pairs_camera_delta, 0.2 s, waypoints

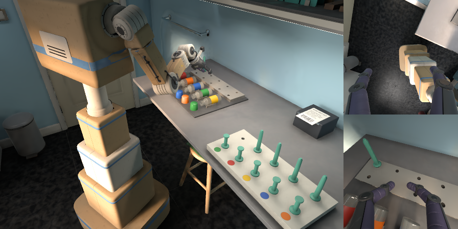R 196 -247 1377, 53 29 80, 71 37 -60, 26, tips 0 -22 146, 0 21 147. L -375 -373 1388, 4 82 57, 79 32 -52, 126, tips 0 75 146, 0 -74 147. Base. Camera 671, -4 -82 -57

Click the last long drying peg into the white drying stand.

R: position x=-9 y=-25 z=+51 rotation rx=+0.6 ry=-3.2 rz=-1.5 grip=-1 thumb thumb_x=+0 thumb_y=-1 thumb_z=+0 index index_x=+0 index_y=+0 index_z=+0 | L: rotation rx=-0.1 ry=+0.0 rz=+0.0 | base forward=+0 left=+0 turn_left=+0.0
